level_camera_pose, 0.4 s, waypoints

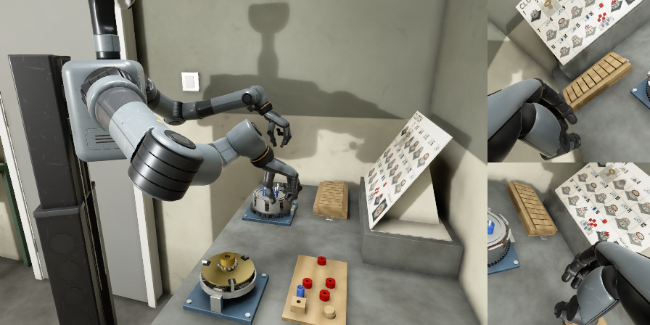R 100 370 844, 2 100 2, 96 -2 30, 30, tips 16 24 124, 26 70 125, 6 70 124, -13 40 66. L 139 320 1284, 0 100 1, -95 0 30, 13, tips 17 -32 124, 25 -62 124, 6 -61 124, -13 -40 66. Base. Camera 524, 0 30 95, 100 1 0
R525592461502600502596498530030t500500500i500500500m500500500r500500500 L535580571500600501405500530013t500500500i500500500m500500500r500500500 B500500500

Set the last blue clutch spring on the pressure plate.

R529602424501600501600499508030 L535580571500600501405500530014
